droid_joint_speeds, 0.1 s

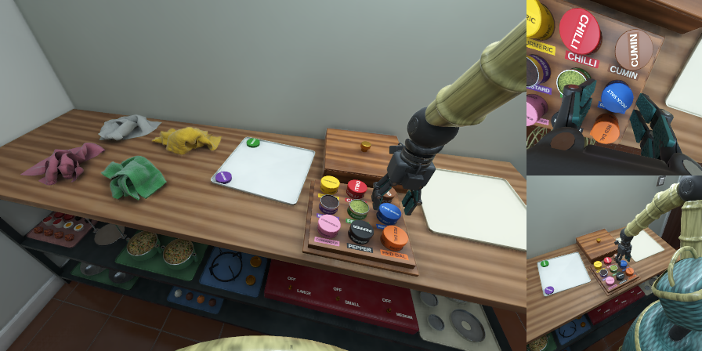R joints 158 11 -9 126 -13 -31 11, 569 -339 910, 0 0 -100, -21 -98 0, 68. Torso joints 525. Base. Head 1 41. Camera 134 1 1381, 75 2 -66, 2 -100 0

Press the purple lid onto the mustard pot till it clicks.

[0.01, -0.22, 0.32, -0.11, 0.21, -0.16, 0.19, 0.37, -0.001, 0.000, 0.000, 0.00, 0.00, 0.00]
